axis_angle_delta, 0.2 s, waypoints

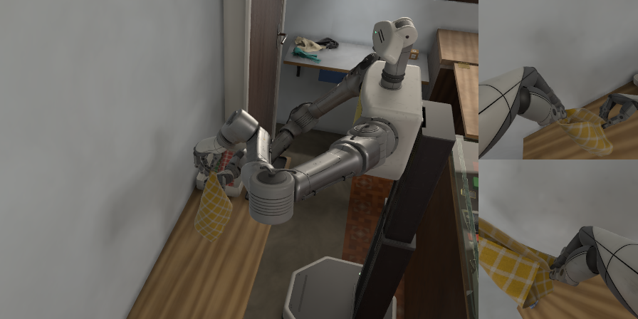R 568 205 211, -29 94 -18, 96 29 -7, 0, tips 17 42 135, 22 54 136, 8 53 136, -12 52 132. L 562 253 423, 0 0 -100, -100 -8 0, 0, tips 17 -44 135, 18 -58 136, 6 -54 135, -11 -51 131. Base. Camera 178 1222 1371, 21 -72 -66, -96 -29 1

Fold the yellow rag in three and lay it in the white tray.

right position: 0.0 0.0 0.0; thumb: 0.4 2.9 -1.3; index: 0.0 -1.7 -0.7; middle: -0.2 -0.9 -0.6; ring: 0.0 0.0 0.0
left position: 0.0 0.0 0.1; thumb: 0.3 -2.5 -1.1; index: 0.3 1.9 -0.7; middle: 0.0 0.6 -0.3; ring: 0.0 0.0 0.0
base: 0.0 0.0 0.0
